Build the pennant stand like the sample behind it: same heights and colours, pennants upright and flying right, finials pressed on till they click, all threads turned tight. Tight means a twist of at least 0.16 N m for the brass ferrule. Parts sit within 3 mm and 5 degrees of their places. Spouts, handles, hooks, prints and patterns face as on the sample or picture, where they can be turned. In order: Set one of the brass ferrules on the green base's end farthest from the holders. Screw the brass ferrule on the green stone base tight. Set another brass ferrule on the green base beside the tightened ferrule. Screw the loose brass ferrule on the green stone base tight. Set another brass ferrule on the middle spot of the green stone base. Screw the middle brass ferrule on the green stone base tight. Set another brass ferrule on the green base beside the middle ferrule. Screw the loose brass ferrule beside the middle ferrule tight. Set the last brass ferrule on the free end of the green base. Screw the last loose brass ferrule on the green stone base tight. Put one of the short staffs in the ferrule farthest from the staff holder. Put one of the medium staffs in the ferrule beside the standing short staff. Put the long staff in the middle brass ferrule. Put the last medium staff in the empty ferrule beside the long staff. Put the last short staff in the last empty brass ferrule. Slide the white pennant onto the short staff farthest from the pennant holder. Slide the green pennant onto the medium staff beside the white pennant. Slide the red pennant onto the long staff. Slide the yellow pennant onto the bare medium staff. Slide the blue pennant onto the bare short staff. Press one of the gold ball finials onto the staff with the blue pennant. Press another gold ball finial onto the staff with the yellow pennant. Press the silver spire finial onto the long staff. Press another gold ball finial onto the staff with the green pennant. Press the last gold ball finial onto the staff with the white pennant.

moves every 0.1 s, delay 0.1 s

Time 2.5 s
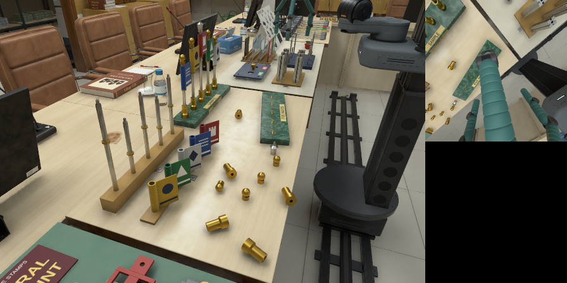C531 R580560558500600500536500593128e633470577

hold
B500503500
B500512500
B500525500
B500538501
B500549501
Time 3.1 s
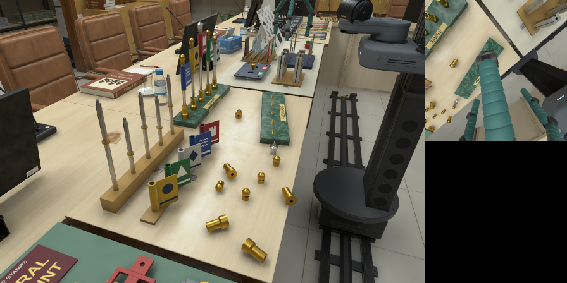C531 R578560552500600499536501593128e632470573

B500556501
B500561501
B500564502
B500565502
B500563501
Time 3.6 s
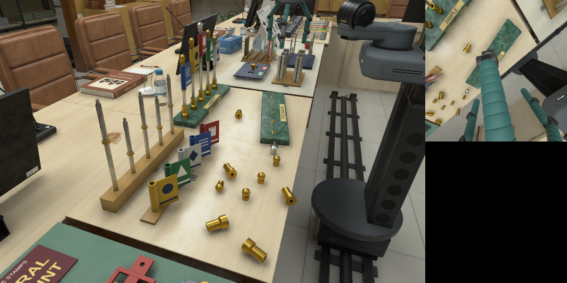C531 R565560518500600500535500594128e618470538

B500558501
B500551501
B500541501
B500530500
B500518500
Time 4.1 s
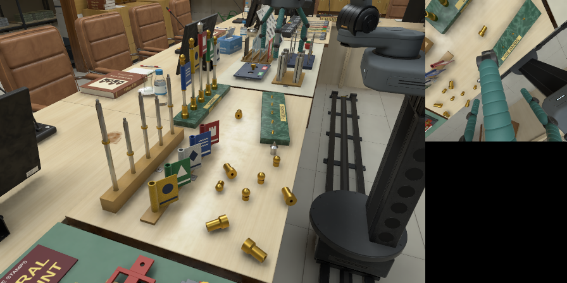C531 R556560494500600500535500594128e610470516

hold
hold
hold
hold
hold
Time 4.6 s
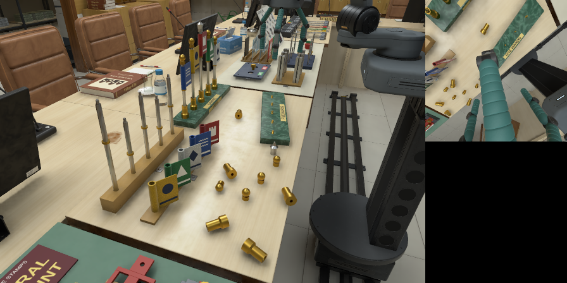C531 R556560493500600499535500594128e609470512

hold
hold
R498505491500502500460
R497511480500504500460
R496519468500506500460
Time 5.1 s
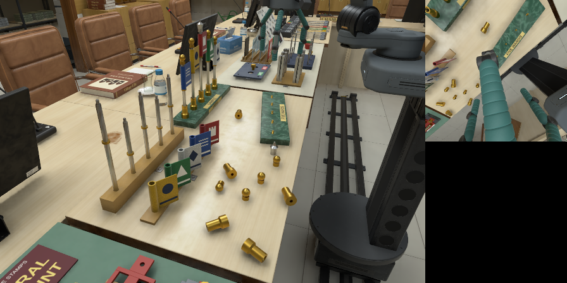C531 R555562489500600499538500593122e607470510

R498524461500508500460
R499527456500509500460
R499529454500509501460
R499529453500509501460
R499529452499509501460
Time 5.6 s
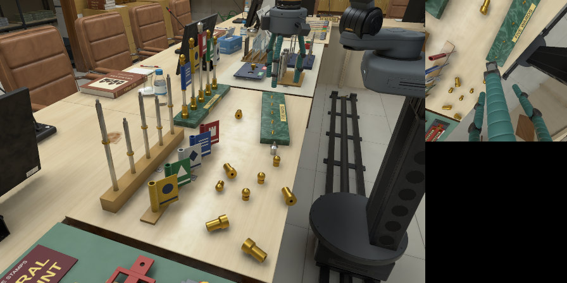C531 R554575468500600501551499586082e599474497

R498529452499509501464
R498529453499509501500
R498529453499509501500
R499529453499509501500
R499529453499510501500
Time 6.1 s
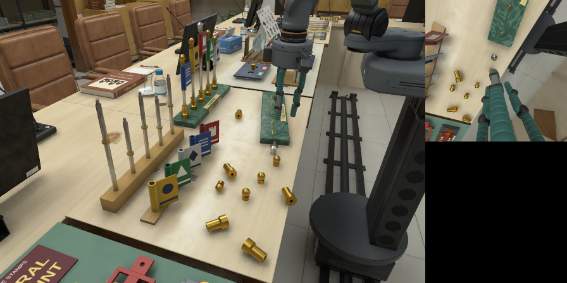C531 R553592441501600500566499575042e590485472

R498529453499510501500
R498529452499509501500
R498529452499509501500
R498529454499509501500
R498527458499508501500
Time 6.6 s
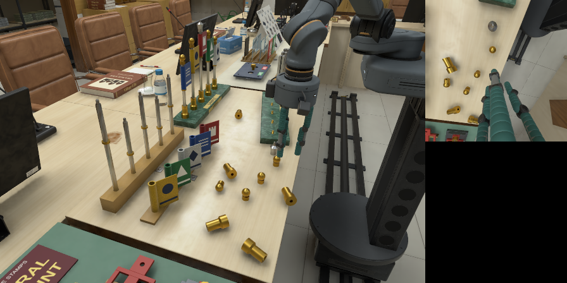C531 R553606418501600501577499564042e586498455

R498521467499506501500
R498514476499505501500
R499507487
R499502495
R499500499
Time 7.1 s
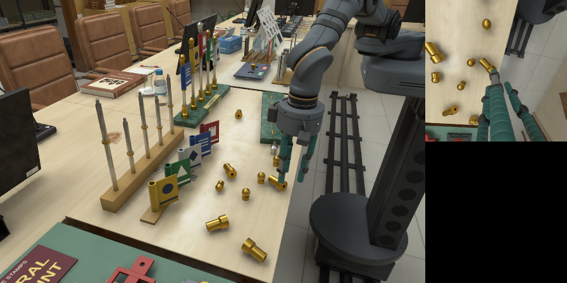C531 R552615405500600500583500556042e586512443

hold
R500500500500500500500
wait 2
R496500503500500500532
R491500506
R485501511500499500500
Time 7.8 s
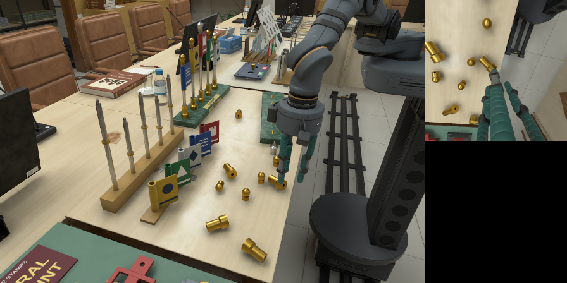C531 R551615405500600500583500556046e585512444

R483501512
R485500511
R489500508
R494500506500499500500
R497500503
